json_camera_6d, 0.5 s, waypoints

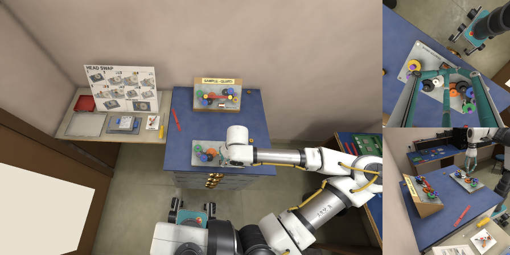R 174 174 871, 1 47 88, -100 3 -1, 0, tips 0 -4 199, 5 3 200, -4 3 200. Base. Camera 907, 0 -48 -88
{"arm": {"position": [0.174, 0.174, 0.871], "rotation": [0.033, 0.880, -0.473, -0.999, 0.032, -0.010], "gripper": 0.000, "thumb": [0.000, -0.004, 0.199], "index": [0.005, 0.003, 0.200], "middle": [-0.004, 0.003, 0.200]}, "base": [0.000, 0.000, 0.000]}

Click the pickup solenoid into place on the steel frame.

{"arm": {"position": [0.173, 0.180, 0.878], "rotation": [0.041, 0.879, -0.475, -0.999, 0.038, -0.016], "gripper": 0.007, "thumb": [0.000, 0.007, 0.195], "index": [-0.009, -0.005, 0.192], "middle": [0.011, -0.006, 0.193]}, "base": [0.000, 0.000, 0.000]}
